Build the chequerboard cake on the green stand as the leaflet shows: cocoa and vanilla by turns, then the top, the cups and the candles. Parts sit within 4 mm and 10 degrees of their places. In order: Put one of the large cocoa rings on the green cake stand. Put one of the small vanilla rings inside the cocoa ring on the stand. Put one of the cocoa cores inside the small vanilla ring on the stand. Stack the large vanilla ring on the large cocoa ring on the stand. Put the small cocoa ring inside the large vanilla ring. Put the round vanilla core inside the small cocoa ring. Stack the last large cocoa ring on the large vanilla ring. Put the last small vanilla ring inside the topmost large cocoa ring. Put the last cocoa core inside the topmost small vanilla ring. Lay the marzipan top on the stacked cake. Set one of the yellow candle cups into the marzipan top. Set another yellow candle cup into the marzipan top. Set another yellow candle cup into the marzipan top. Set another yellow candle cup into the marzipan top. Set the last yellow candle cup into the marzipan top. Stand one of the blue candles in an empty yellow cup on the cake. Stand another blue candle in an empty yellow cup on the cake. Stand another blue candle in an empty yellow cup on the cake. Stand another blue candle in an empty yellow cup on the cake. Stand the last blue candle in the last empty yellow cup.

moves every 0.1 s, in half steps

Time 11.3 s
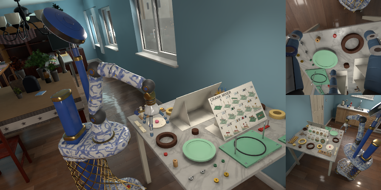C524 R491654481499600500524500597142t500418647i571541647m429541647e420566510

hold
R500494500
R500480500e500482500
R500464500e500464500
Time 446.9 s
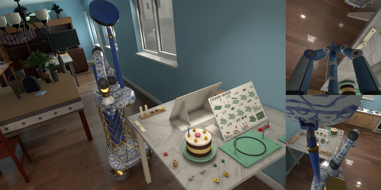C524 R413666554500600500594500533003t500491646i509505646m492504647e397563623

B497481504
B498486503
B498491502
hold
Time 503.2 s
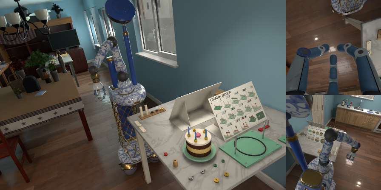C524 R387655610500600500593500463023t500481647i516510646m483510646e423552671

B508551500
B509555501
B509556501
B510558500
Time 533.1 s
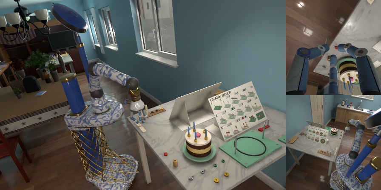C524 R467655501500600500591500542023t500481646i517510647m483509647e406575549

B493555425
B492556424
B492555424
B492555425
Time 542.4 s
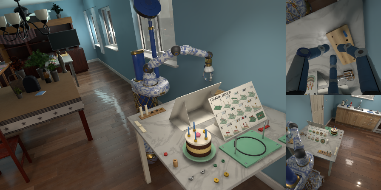C524 R637685696499600500591501459023t500481646i517510647m483509647e561598686

R550534531
R527532517
R510518503
hold
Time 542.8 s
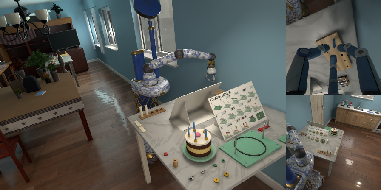C524 R644692701500600499591500459023t500481646i517510647m483509647e566607691

hold
hold
R500500500
R502510500
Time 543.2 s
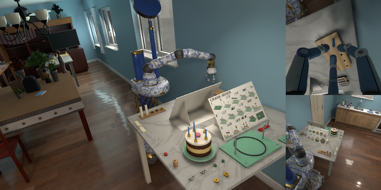C524 R644692701500600499591500459023t500481646i517510647m483509647e566607691

R502526498
R502542496
R500552498
R500546500
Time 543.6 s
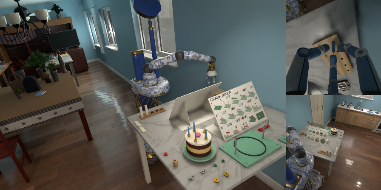C524 R645700701500600500591500459023t500481646i517510647m483509647e568611691

R498528500
R500510500
hold
hold
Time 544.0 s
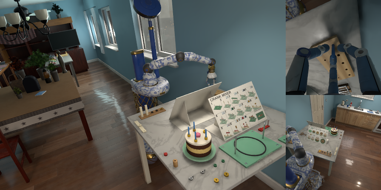C524 R645704701500600499591500459023t500481646i517510647m483509647e568613691

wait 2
Rt500502500i498499500m503499500
Rt500504500i496497500m504498500
Rt500504500m504498500
Rt500504500i496497500m505497500
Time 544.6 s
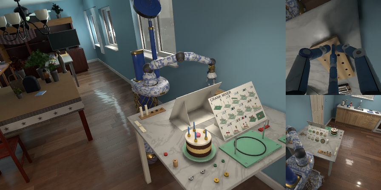C524 R645704701500600499591499459015t500485646i513507647m486508647e568613691

Rt500504500i496498500m505497500
Rt500504500i495498500m505497500
Rt500504500i495498500m505497500
Rt500504500i495497500m505497500
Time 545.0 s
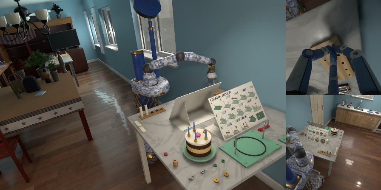C524 R645704701500600499591499459006t500489647i509506647m491505647e568613691

Rt500501500i498499499m502499499
Rt500503498i494496496m506497496
Rt500507496i490494493m510494493
Rt500509495i489493492m512494492
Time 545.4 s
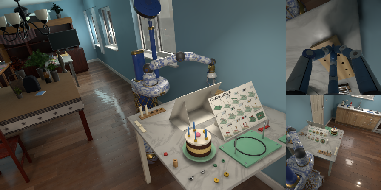C524 R645704701500600499591500459004t500489646i508505646m492504646e568613691

R500496500i489494493m511494493
R500482500t500508496
R496466498
R477458485i490494494
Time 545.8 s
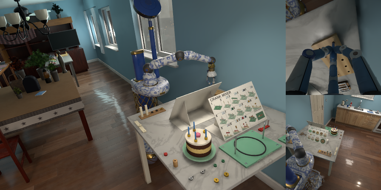C524 R644699700500600499591499459003t500490646i508505646m493504646e568611690

R454460468
R433464453
R421468446
R415470442e437434449
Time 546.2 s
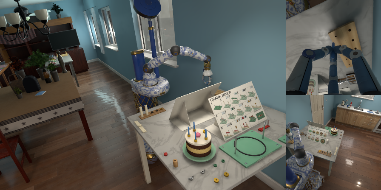C524 R630692690501600499591499459003t500490646i508505646m493504646e558595682

R413472439
R413476439
R413476441
R413476441
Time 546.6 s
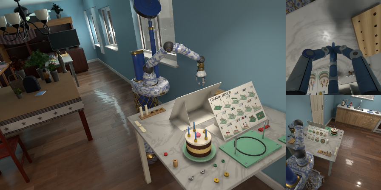C524 R611686676501600499591499459003t500490646i508505646m493504646e542582674

R413478441
R413480439m509494494
R413480439
R413480441
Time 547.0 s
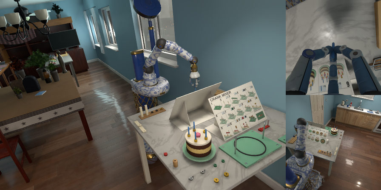C524 R592682663501600500591499459003t500490646i508505646m492504646e527572670

R411482441
R413482441e433476492
R413482441
R411484441
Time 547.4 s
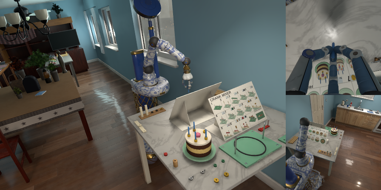C524 R573678650501600500591499459003t500490646i508505646m492504646e512566669

R411484441
R413484441
R413486441
R413486441
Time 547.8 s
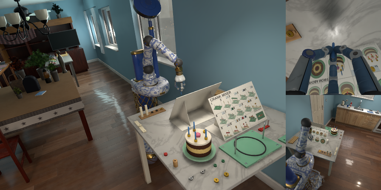C524 R554675636501600500591499459003t500490646i508505646m492504646e500563671

R413484439
R413484441
R411486441
R411486441
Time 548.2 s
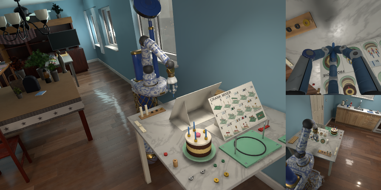C524 R535671623501600500591499459003t500490646i508505646m492504646e491561672

R413486441e460504492
R413486441
R411486441
R413486441
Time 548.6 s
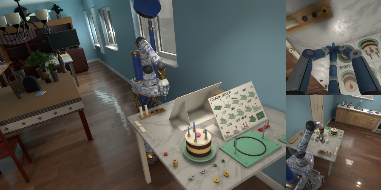C524 R516668609501600501591500459003t500490646i508505646m492504646e483562670

R413488441
R417488444
R425490450
R442492461
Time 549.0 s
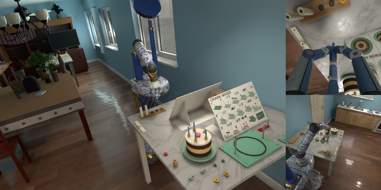C524 R499666597501600501591500459003t500490646i508505646m492504646e476566666

R460494472
R479496487
hold
Rt500509496m509495495
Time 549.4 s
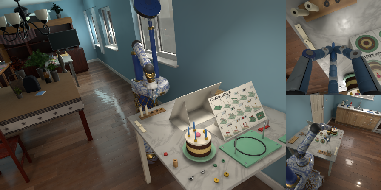C524 R496665595500600501591500459003t500490646i508505646m492504646e474567665

hold
hold
B499499502
B499495504
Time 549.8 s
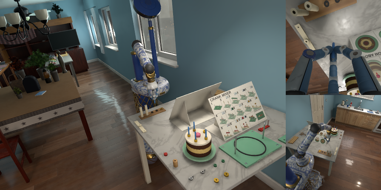C524 R496665595500600500591500459003t500490646i508505646m492504646e474567665

B498491507
B496488511
B495485514
B495481517
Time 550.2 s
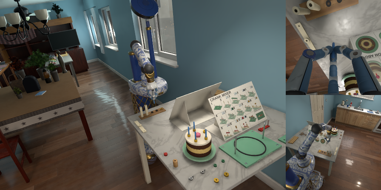C524 R494665595500600500593500462003t500490646i508505646m492504646e471567664

R500500498 B494478520
B493475523
B492472526
B491468528
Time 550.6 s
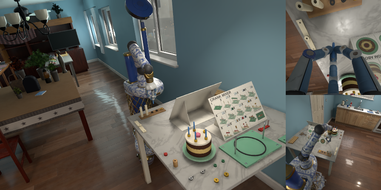C524 R492665593500600500595500469003t500490646i508505646m492504646e464567661

B490466530
B489463533
B489461535
B489458537
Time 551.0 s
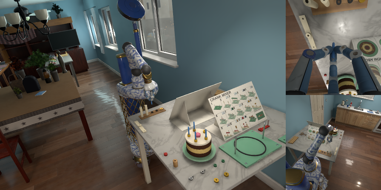C524 R489665592500600500598500479003t500490646i508505646m492504646e454567656

Rt500509495i491494495 B488456539
B488455541
B488454542
B487451543
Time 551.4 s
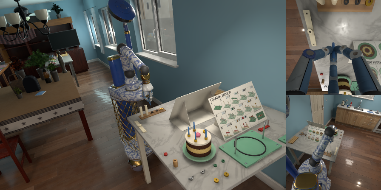C524 R485665589500600500600500491003t500490646i509505646m492504646e443567649

B486450544
B487450544
B487450545
B487450545
